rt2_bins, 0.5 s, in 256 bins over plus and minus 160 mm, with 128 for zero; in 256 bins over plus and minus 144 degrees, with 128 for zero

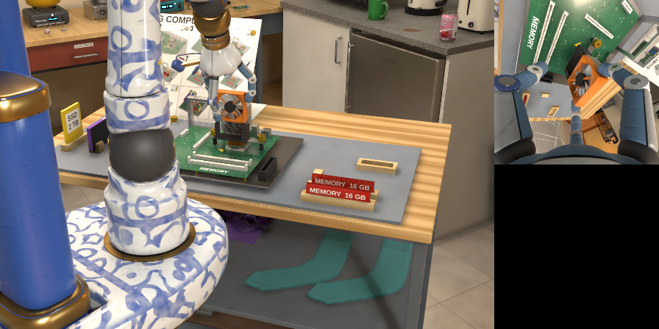R 433 163 173, 29 12 -95, 88 34 32, 83, tips 0 -56 147, 41 21 148, -41 22 148. Base. Camera -520 -761 638, 67 61 -43, 67 -74 -2

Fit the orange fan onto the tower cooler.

0 133 130 125 129 129 129 132 128 128 128 128 128 128 128 128 128 128 128 128
